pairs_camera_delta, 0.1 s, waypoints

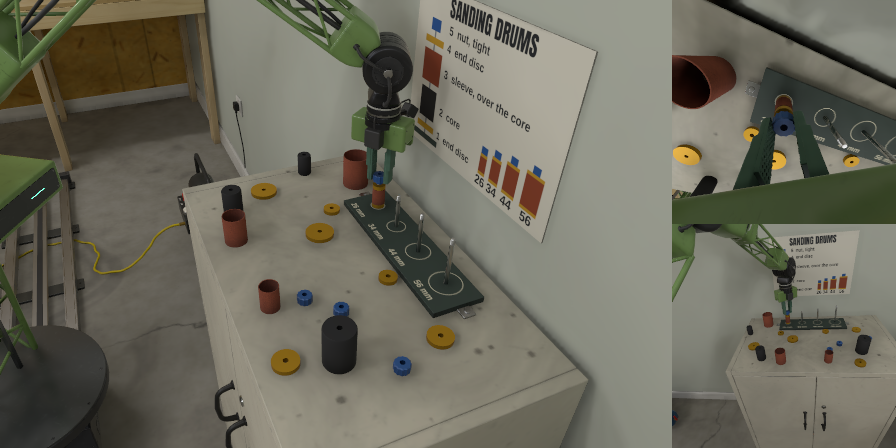R 88 -88 1113, 0 81 59, 86 30 -41, 25. Base. Camera 656, 1 -81 -59

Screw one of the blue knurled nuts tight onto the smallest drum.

position x=-1 y=+0 z=+1 rotation rx=+0.0 ry=+0.2 rz=+0.1 grip=-10 | base forward=+0 left=+1 turn_left=+0.0
